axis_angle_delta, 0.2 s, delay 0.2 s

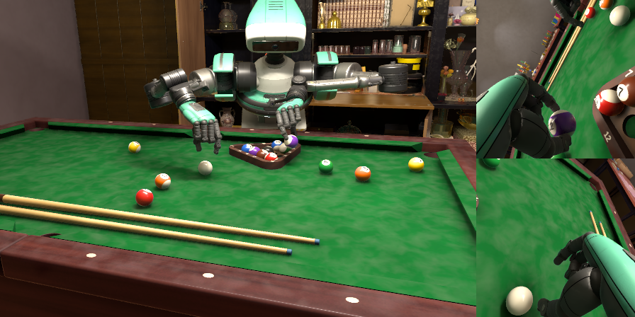R 716 -204 89, 6 4 -100, 63 77 7, 36, tips 15 12 124, 16 82 126, 7 44 74, -9 41 66, -21 39 60. L 601 36 91, 52 15 -84, -77 52 -38, 22, tips 15 -20 124, 16 -70 125, 7 -45 63, -11 -42 56, -22 -42 51. Base. Camera 1824 -43 396, -95 -6 -29, -6 100 -2

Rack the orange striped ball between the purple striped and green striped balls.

right position: 5.2 -7.0 -1.4; rotation: 0.10 -0.09 -0.99 17.6; gripper: 3.6; thumb: 0.0 -0.1 0.0; index: 0.0 0.0 0.0; middle: 0.0 0.0 0.0; ring: 0.0 0.0 0.0; little: 0.0 0.0 0.0
left position: -3.6 -3.3 -1.0; rotation: 0.01 0.01 -1.00 7.2; gripper: 0.7; thumb: 0.2 -1.5 -0.3; index: 0.1 1.4 -0.3; middle: 0.0 0.0 0.0; ring: 0.0 0.0 0.0; little: 0.1 0.0 0.0
base: 0.0 0.0 0.0
